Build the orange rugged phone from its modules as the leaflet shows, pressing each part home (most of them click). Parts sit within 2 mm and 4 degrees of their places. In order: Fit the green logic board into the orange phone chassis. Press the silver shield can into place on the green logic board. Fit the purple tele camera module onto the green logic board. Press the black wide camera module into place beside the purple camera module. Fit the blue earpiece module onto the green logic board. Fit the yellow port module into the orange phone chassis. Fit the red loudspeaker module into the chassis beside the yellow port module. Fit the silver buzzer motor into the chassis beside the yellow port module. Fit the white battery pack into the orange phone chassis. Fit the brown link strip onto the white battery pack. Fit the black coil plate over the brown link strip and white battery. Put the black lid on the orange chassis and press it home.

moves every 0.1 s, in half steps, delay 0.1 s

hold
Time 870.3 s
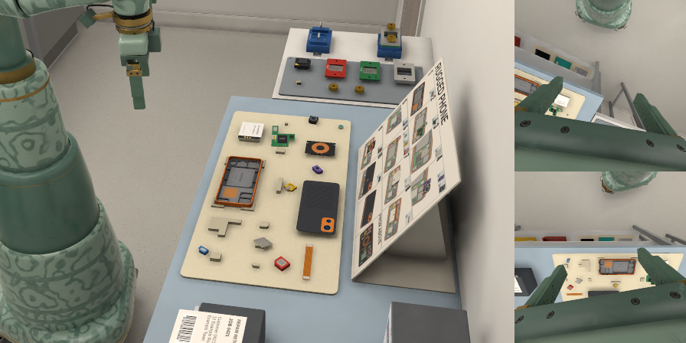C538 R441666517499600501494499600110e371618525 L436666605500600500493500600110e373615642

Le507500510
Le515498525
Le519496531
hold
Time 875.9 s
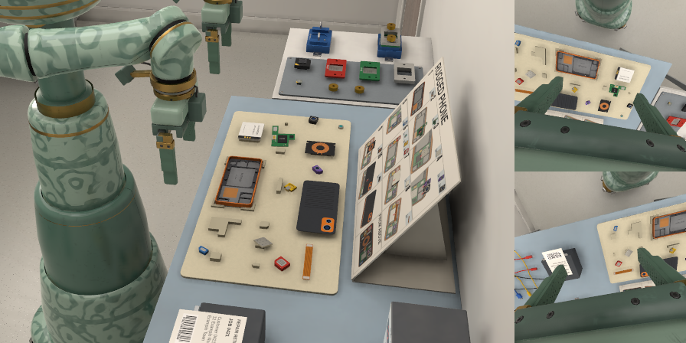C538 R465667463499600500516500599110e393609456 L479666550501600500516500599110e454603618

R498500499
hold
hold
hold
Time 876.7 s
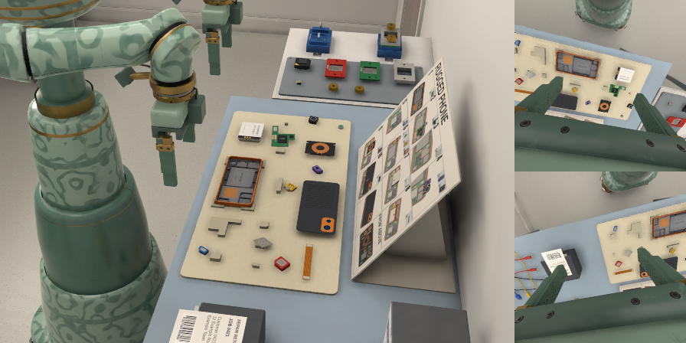C538 R465668462500600501517499599110e395604449 L479668550501600500516500599110e454603617

R500546500e507526481 L500546500e491548496
R498548499e507528485 L500548500e491548496
R498544499e505530489 L498546499e491546496
R500538500e505530489 L498540499e495544497
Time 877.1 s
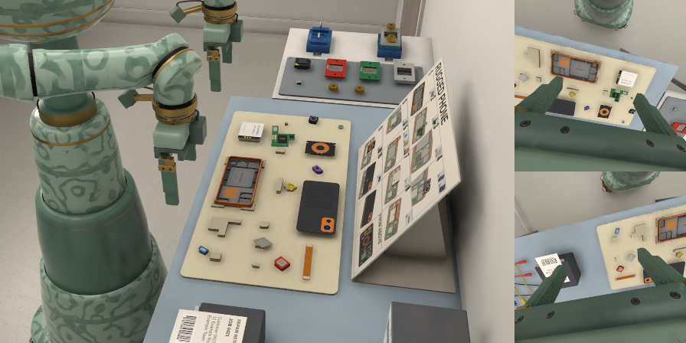C538 R465678462499600501516499599110e396609445 L479678550501600500516500599110e452613617

R500538500e505530489 L500538500e496544498
R500538500e505530489 L502536501e495544497
R499538502e505528489 L500538500e493544497
R500534500e507526485 L499536502e492544498
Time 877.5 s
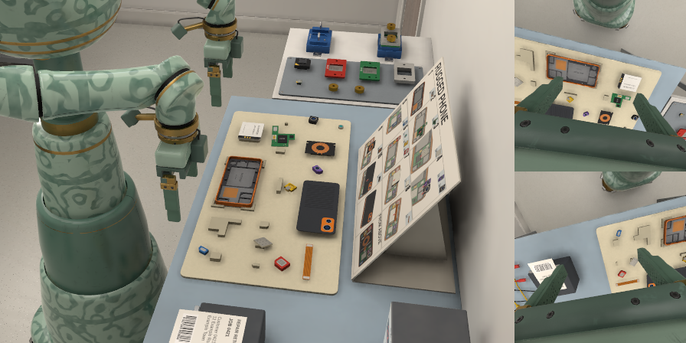C538 R465687462500600501517499599110e397616443 L479687550501600500516500599110e451623616

R500526500e507522481 L499526502e494544499
Re505508485 Le495528497
hold
hold
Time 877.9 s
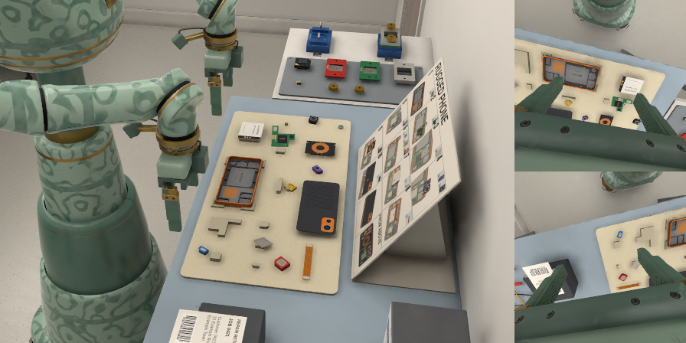C538 R465691462500600501516499599110e398620439 L479691550501600500516500599110e449632616

hold
hold
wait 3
Re500504496 Le502508501
hold
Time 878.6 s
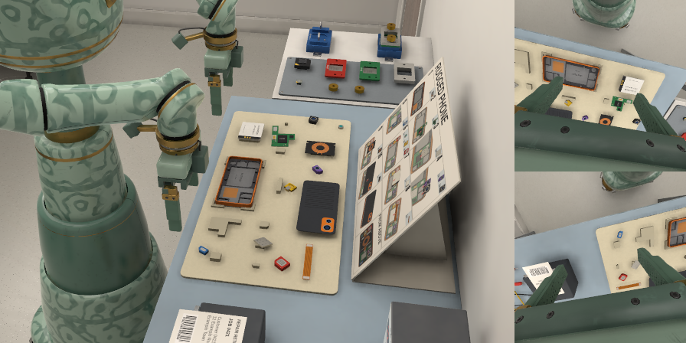C538 R465691462500600501516499599110e398620439 L479691550501600500516500599110e449631616

Re501508494 Le504514502
Re500510491 L500498500e504516502
R497498501e500512491 Le504518502
Re502512492 Le506518501
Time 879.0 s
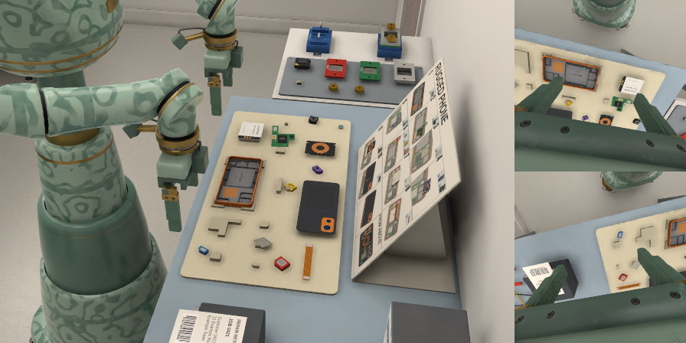C538 R465692462500600501516499599110e398622438 L479691550501600500516500599110e449634616

R500498500e502514492 Le506520501
Re502516490 L500498500e506522501
Re502518490 Le508524502
Re502518490 Le511526501
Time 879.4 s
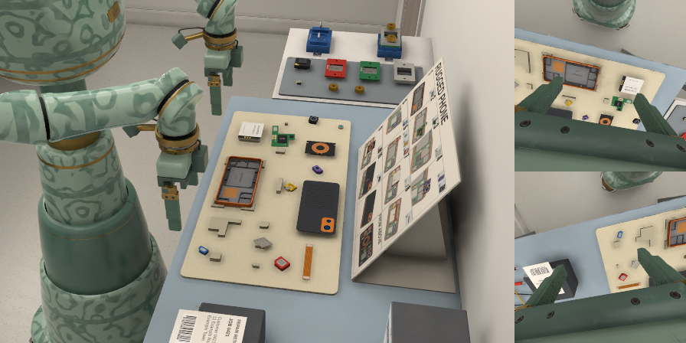C538 R465691462500600501516499599110e398625436 L479691550501600500516500599110e451639617

Re503518488 Le511526501
Re503520488 Le512528499
Re504520486 Le513528500
Re504520486 Le518528499
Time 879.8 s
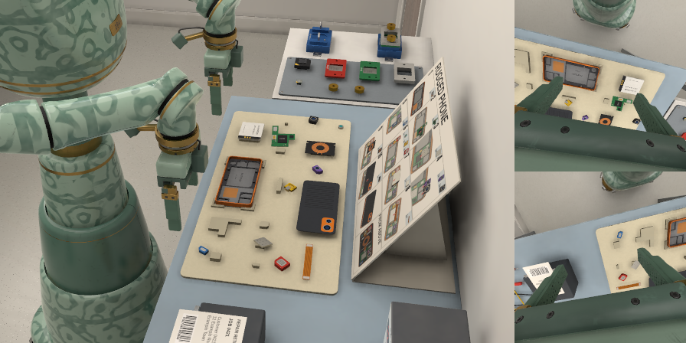C538 R465691462500600501516499599110e399629433 L479691550501600500516500599110e453645617

Re506522487 Le520528500
Re507522485 Le522526499
Re507520485 Le524524500
Re507520485 Le526522501
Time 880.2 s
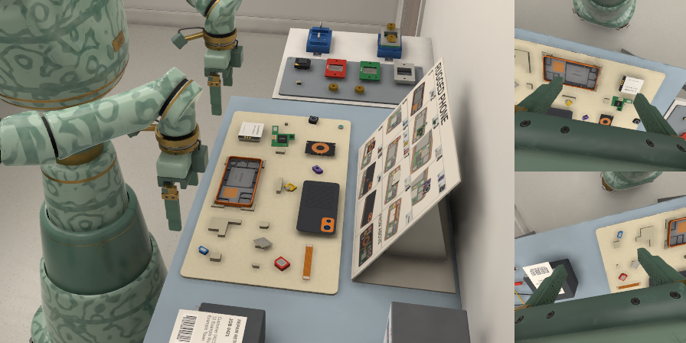C538 R465691462500600501516499599110e400634430 L479691550501600500516500599110e457651618

Re508520488 L500498500e529520500
Re508520488 Le530516501
Re508518488 Le532514502
Re508518488 Le532512502
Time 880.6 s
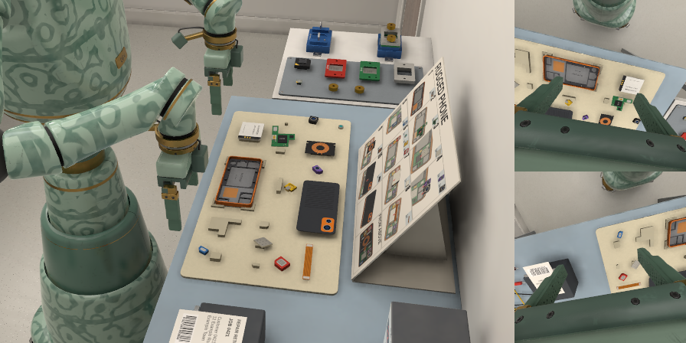C538 R465691462500600501516499599110e401638427 L479691550501600500516500599110e463655618

Re508518488 Le532510502
Re508518488 Le534508502
Re509518489 Le535506501
R497500501e509518489 Le535504501
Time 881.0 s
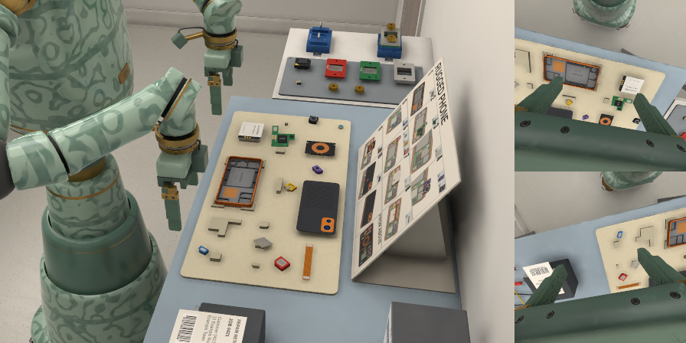C538 R465691462500600501516499599110e403642425 L479691550501600500516500599110e470658619

Re509518489 Le533504500
Re509518489 L500500500e531504499
Re511518490 Le531502499
Re511518490 Le531502499
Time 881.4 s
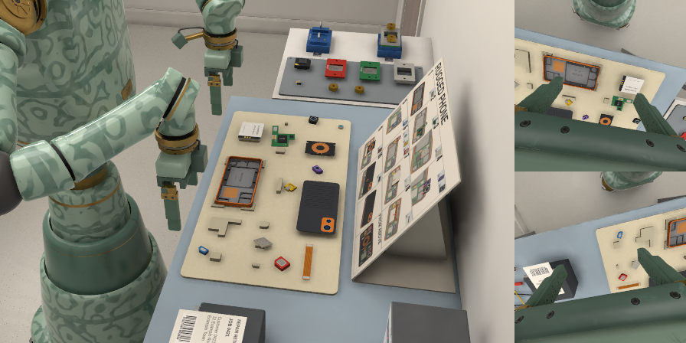C538 R465691462500600501516499599110e405646422 L479691550501600500516500599110e477659619

Re511518490 Le529502498
R499500502500502500500e510518492 Le528502497
Re510518492 Le526500496
Re510516492 Le526500496
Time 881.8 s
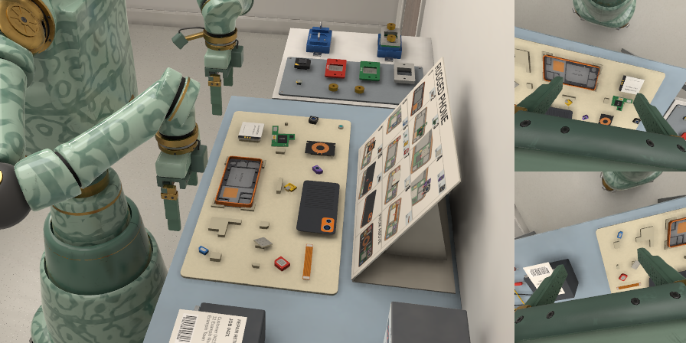C538 R465691462500600501517499599110e407650420 L479691550501600500516500599110e484659618

Re510518492 Le524502496
Re512518492 Le524502496
Re510516493 L500500500e520502496
Re509514495 Le517502497
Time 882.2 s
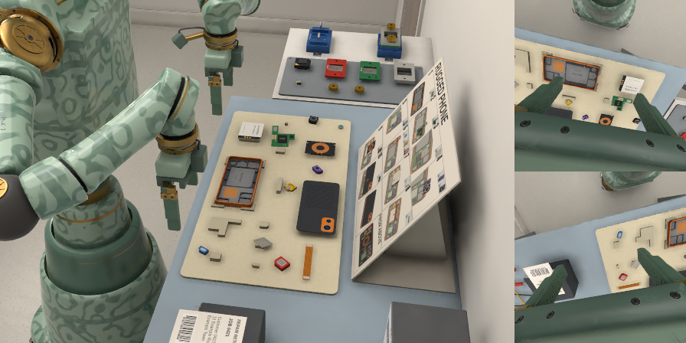C538 R465691462500600501517499599110e410654418 L479691550501600500516500599110e489659618

Re508512497 Le515502496
Re506512496 Le512502497
R500502500e506510496 Le510500498
Re505510498 Le510502498
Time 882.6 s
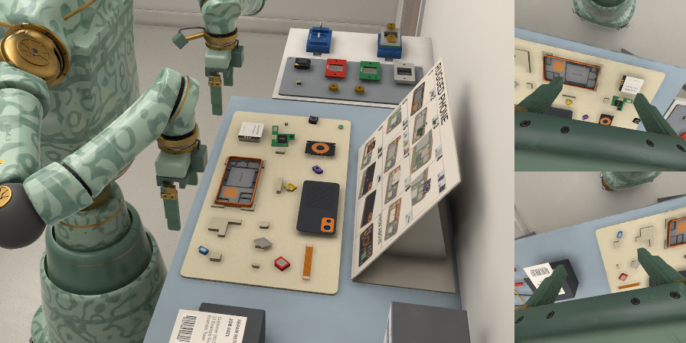C538 R465691462500600501517499599110e412656417 L479691550501600500516500599110e493660617

hold
Re503506497 Le505502498
L499502502
Re503506499 Le505502498
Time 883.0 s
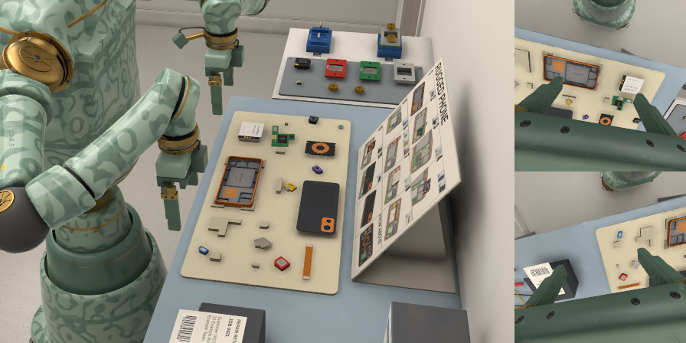C538 R465691462500600500517500599110e413658417 L479691550501600500516500599110e494660617

L500500500
hold
hold
hold
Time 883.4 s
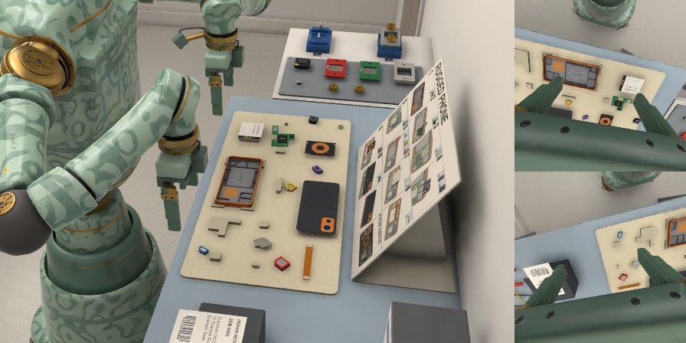C538 R465691462500600500517500599110e413658417 L479691550501600500516500599110e495660617

hold
R507498503500480500460 L511500505502516501460e501494507
R516498509500460500460e520500505 L522500510500534500460e501490518
R528506515500438500460e530500507 L536514519500554500460e497502530
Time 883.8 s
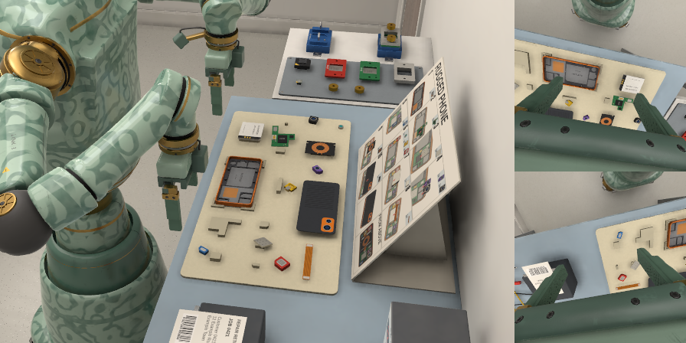C538 R465691462500600500511500599096e414659417 L480691550501600500521500598098e495659617

R538518518500422500465e541512512 L548532524500570500483e491520538
R545528521500414500500e546526519 L559552529500576500500e486542540
R549536523500412500500e549534523 L565564532500578500500e480566535
R551542523500412500500e547536526 L566572533500578500500e474578528
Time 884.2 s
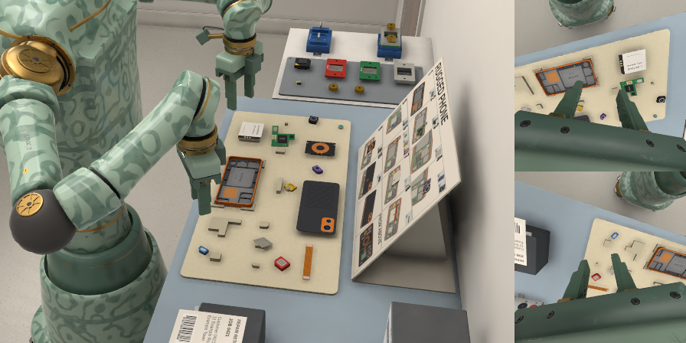C538 R473695466499600501457499590035e422661420 L490698555501600500564499577053e493663624

R553546524500412500500e545544532 L566580533498578499500e467580520
R551550523501412498500e541554536 L561582530498578499500e465574515
R551554523501412498500e534558540 L554580527501574498500e462576502
R552560522501414498500e532560545 L540570518501560498500
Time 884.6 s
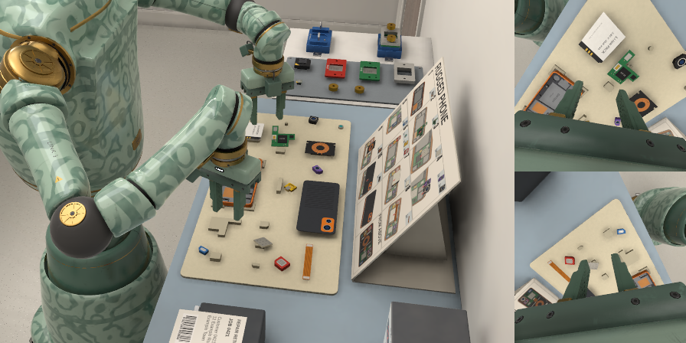C538 R485705471498600501410498544035e433671426 L505715562500600500596501528053e487680629

R552562522501414498500e528560548 L525556512499544497500
R545564521501412498500e523552546 L512532508499524497500
R542560519499414497500e518550546 L503510503501508498500
R531552514499432497500e510550544
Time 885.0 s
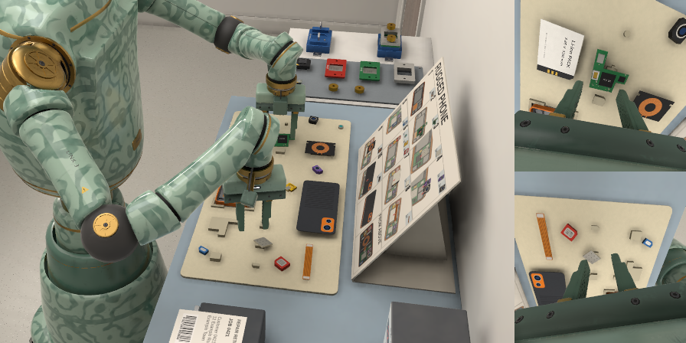C538 R496719476498600501402498479035e439683437 L511727565500600500600500494053e480692627

R520542509501452498500
R509524504501474498500
hold
hold
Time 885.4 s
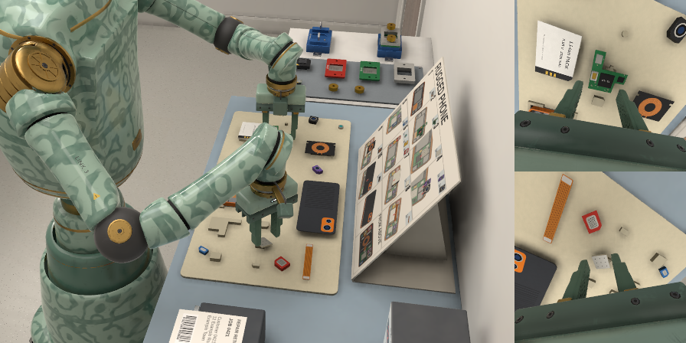C538 R501728479498600501418499443035e441691444 L511727565500600501600500494053e480692627

hold
L499502497510500498500e517478492
L500504496522500495500
R500500500 L502504496528500495500e532458473
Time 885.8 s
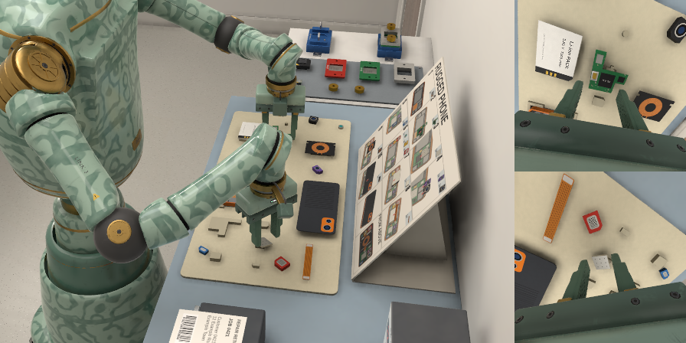C538 R501728479499600501418500443035e441691444 L511727565501600503600499494053e481690627

L501506498526500496500
L500508500514500498500e518472484
L498510504e507486499
L500512504
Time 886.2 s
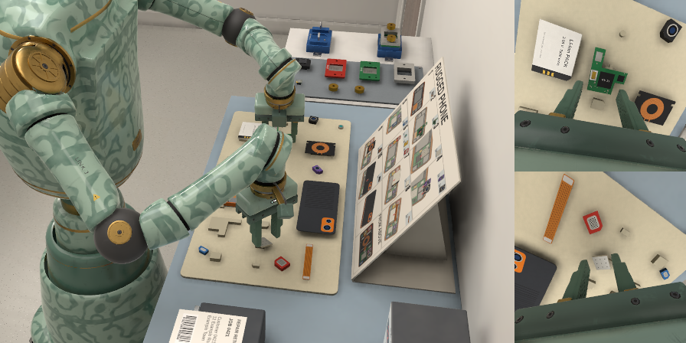C538 R501728479499600501418500443035e441692444 L512729564504598521600497494053e487683622

L500514504500500500500
L498512504
L499508502
hold
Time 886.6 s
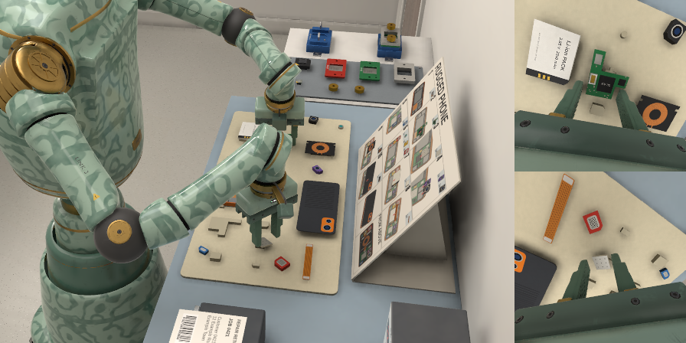C538 R501728479499600501418500443035e441692444 L512732565504598521600497494053e486684622

hold
hold
L500502500500500500484
hold
hold
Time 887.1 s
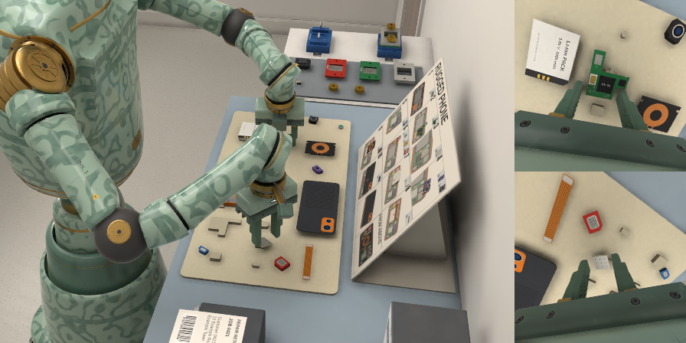C538 R501728479499600501418500443035e441692444 L512732565503598521600498494051e486684622

hold
hold
L497502501501500498496
hold
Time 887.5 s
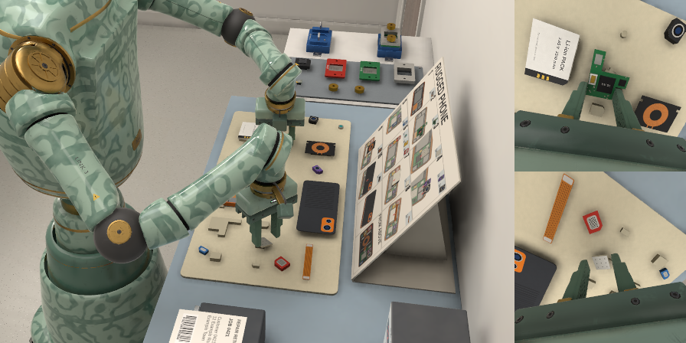C538 R501728479499600501418500443035e441692444 L512732565503598521600498494040e486684622

hold
hold
L499484502
L498468499500502500500
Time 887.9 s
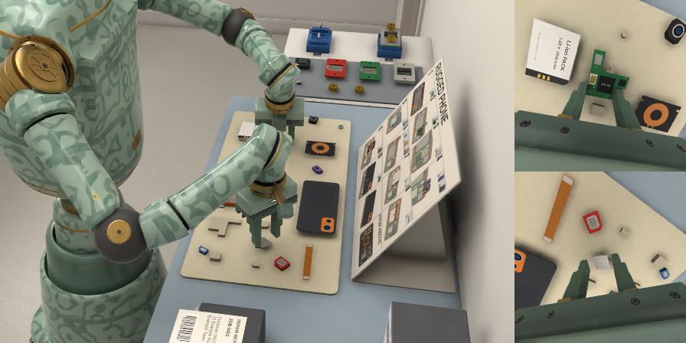C538 R501728479499600501418500443035e441692444 L511732565504598521600498494040e486684622

L491468487499518502500
L481478469500538504500
L465486447500562509500e508492464
L453488430499578511500e508490453
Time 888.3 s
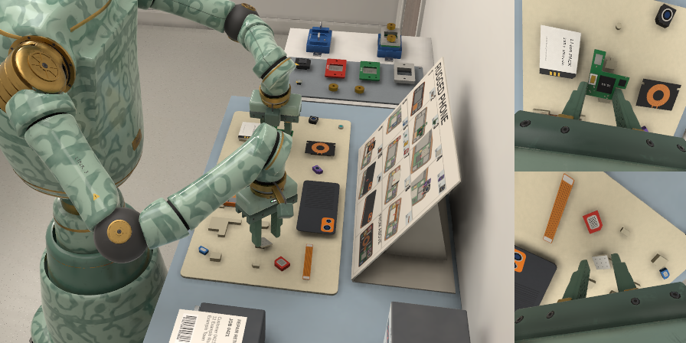C538 R501728479499600501418500443035e441692444 L509726560506598520596500473040e488680621

L444490417497584512500e503500442
L436494409494586513500e493514433
L433500406494586513500e489516429
L434502404492586512500e478524428
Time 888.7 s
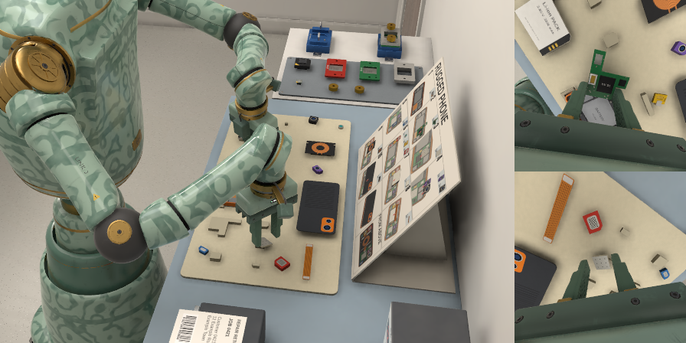C538 R501728479499600501418500443035e441692444 L496724542508599514560506420040e489680608

L438506410490586513500e465540433
L444510421487582514500e458550443
L456512442488568512500e459546459
L472512461491548509500e466536473
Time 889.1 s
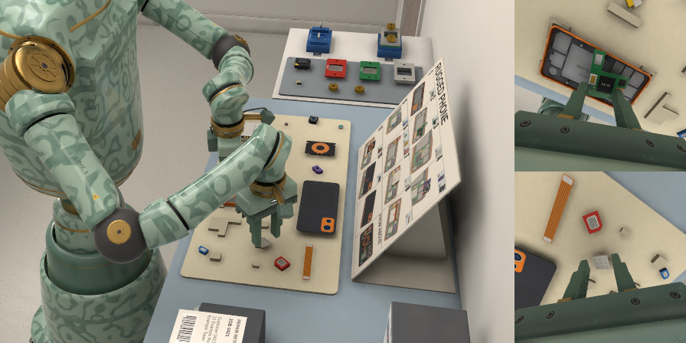C538 R501728479499600501418500443035e441692444 L483726523503600503501503400040e482688593

L485508480496524505500
L494504495497508501500
hold
hold
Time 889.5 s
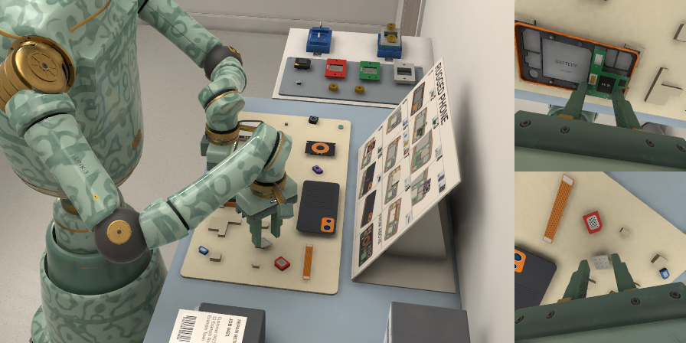C538 R501728479499600501418500443035e441692444 L480728519501600500484500401040e477692589

R500500504486498507497
R498500508473498512500e545456503
R499502511467498514500e554444507
R498504508469498514500e551448514
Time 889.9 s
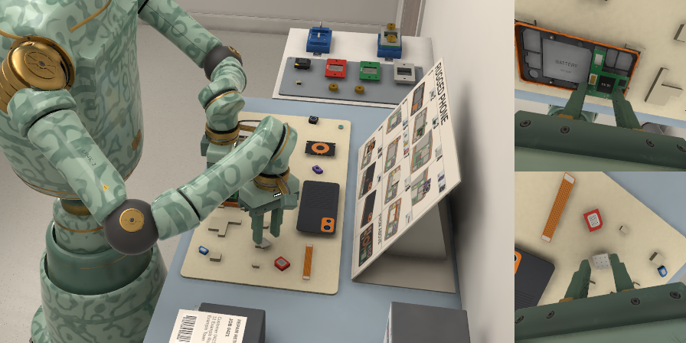C538 R501728480493599488419487443032e445687445 L480728519501600500484500401040e477693589

R499504502481500509500e530468512 L500504500
R496508498 L503510499
R496512498e497498497 L501512498
R497512497e498498495 L500510500
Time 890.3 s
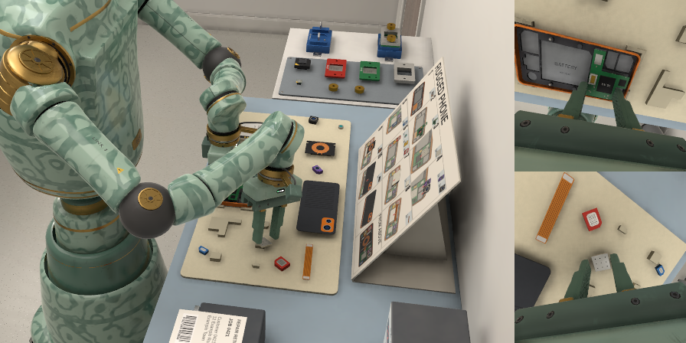C538 R501730480488596476420476445032e452680447 L481729519500600500484500401040e477693589

R499508497 L499508502
R498506499 L499506502
L500502500
hold
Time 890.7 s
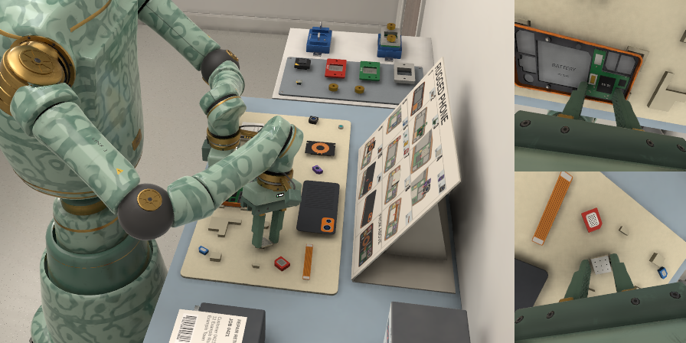C538 R500732480488596476420476445032e452680446 L481731519501600500484500401040e476695589

hold
R498500499500500500490 L500500500500500500510
L500500500500500500505
R500502500
hold
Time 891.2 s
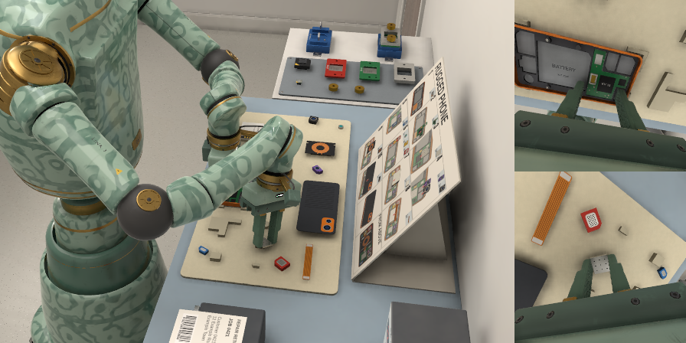C538 R500732480488596476420477445025e451680446 L481731519501600500484500401045e476695589

R500502500500500500496
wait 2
L497496501
L497492501500500500460
L500492500500500500460
